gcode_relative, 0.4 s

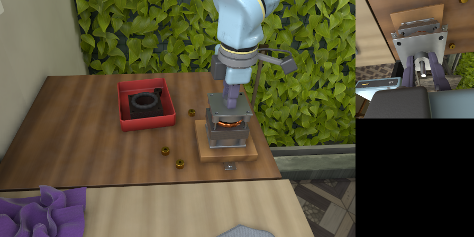R 483 -249 125, 0 0 -100, 7 -100 0, 23. Camera 618 214 463, -5 -77 -63, -100 6 1

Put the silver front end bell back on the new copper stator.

G91 G1 X0.0 Y0.1 Z-9.5 A0.0 B0.0 C0.0 S0.0
